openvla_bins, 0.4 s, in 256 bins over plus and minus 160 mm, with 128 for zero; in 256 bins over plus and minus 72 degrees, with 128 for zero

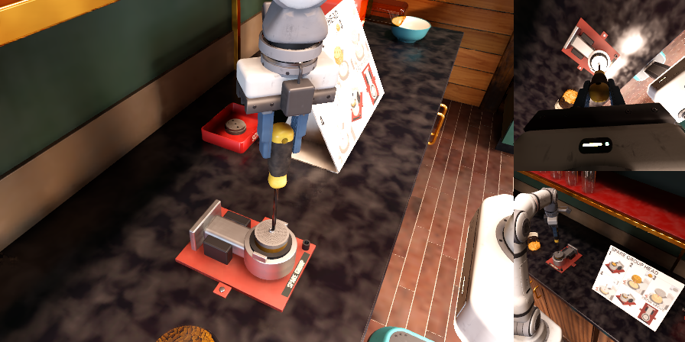R 31 -35 531, -4 73 68, 96 -17 24, 31. Base. Camera 1506, 2 -76 -65

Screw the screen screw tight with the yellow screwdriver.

127 126 128 128 128 128 0 128 128 128
